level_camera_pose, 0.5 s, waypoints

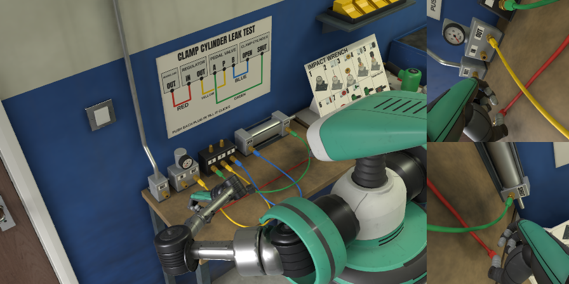R 359 1118 1341, 38 88 27, -57 -1 82, 8, tips 17 31 106, 18 64 108, 6 43 74, -10 40 66, -21 40 59. L -117 1120 1004, -39 88 -27, 58 1 -82, 8, tips 18 -31 106, 18 -64 108, 6 -43 74, -10 -41 65, -22 -39 59. Base. Camera 1139, -4 62 78, 100 6 0
R590779585538588527443499582008t500500500i500500500m500500500r500500500l500500500 L471780501461588473558501418008t500500500i500500500m500500500r500500500l500500500 B500500500

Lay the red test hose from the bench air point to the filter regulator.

R589785585538588528442499581009t500499500m500500499 L471786501461588474558502418008l501499499
